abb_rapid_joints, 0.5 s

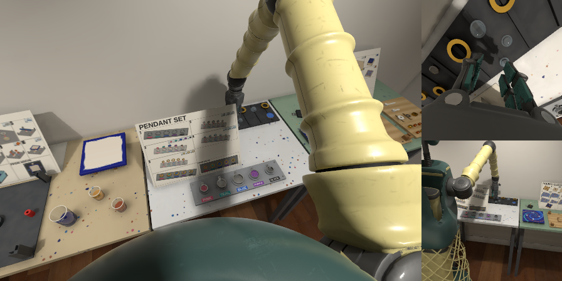R joints 115 11 -1 83 -7 -32 54, 832 -349 902, -1 0 -100, -85 -53 0, 44. Torso joints 795. Base. Head -16 51. Camera 124 -22 1638, 60 -17 -78, -28 -96 0
MoveAbsJ [114.7,11.0,-0.9,82.5,-7.2,-32.2,53.5], vmax, fine, tool0;
g_MoveTo 44.5;
Set_torso [795.1];
Set_base [0.0,0.0,0.0];
Set_head [-16.1,51.1];

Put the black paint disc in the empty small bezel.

MoveAbsJ [109.9,-0.6,-2.6,72.2,3.8,-37.5,75.6], vmax, fine, tool0;
Set_base [0.1,0.0,0.0];
